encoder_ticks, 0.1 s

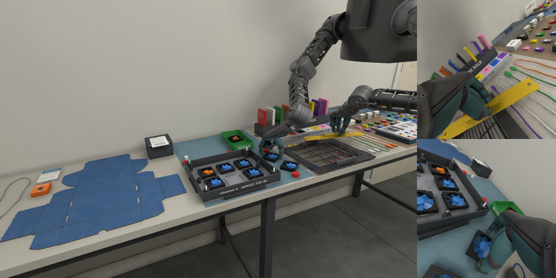R joints 52 -20 -92 41 23 -88 118, 511 115 819, 0 0 -100, 70 -71 0, 48, tips 14 4 124, 15 89 125, 6 44 74, -10 41 66. L joints -20 45 -42 136 39 -58 -41, 159 63 865, 0 -3 -100, 1 100 -3, 7, tips 14 -35 124, 23 -57 125, 6 -58 125, -10 -43 56. Torso joints 451. Base. Camera 875 989 1292, -10 -92 -38, -99 13 -6
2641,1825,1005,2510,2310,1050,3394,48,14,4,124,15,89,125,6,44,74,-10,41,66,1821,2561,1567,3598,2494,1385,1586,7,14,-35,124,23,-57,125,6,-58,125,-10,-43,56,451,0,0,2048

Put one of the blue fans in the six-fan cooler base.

2641,1825,1005,2510,2310,1050,3395,47,14,6,124,15,87,125,6,44,74,-10,41,66,1821,2561,1567,3599,2494,1385,1586,0,16,-49,120,22,-48,122,5,-52,122,-10,-43,56,451,0,0,2048
